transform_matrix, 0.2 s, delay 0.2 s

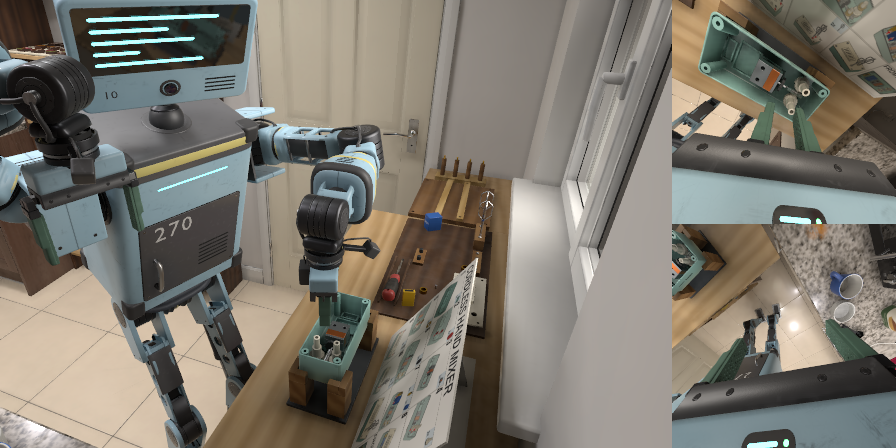R 328 -281 417, 0 0 -100, 0 -100 0, 110. L 502 13 189, 1 2 -100, 65 -76 -1, 27. Base. Camera 940 -471 760, -56 66 -50, 75 66 2
right matrix: 1.000 0.001 0.002 0.328 0.001 -1.000 0.001 -0.281 0.002 -0.001 -1.000 0.417; gripper: 0.110
left matrix: 0.764 0.645 0.009 0.502 0.645 -0.764 0.018 0.013 0.019 -0.008 -1.000 0.189; gripper: 0.027
base: 0.000 0.000 0.000

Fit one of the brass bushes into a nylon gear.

right matrix: 1.000 0.001 0.002 0.329 0.001 -1.000 0.001 -0.281 0.002 -0.001 -1.000 0.417
left matrix: 0.800 0.599 0.043 0.506 0.598 -0.801 0.045 0.116 0.061 -0.010 -0.998 0.170; gripper: 0.038
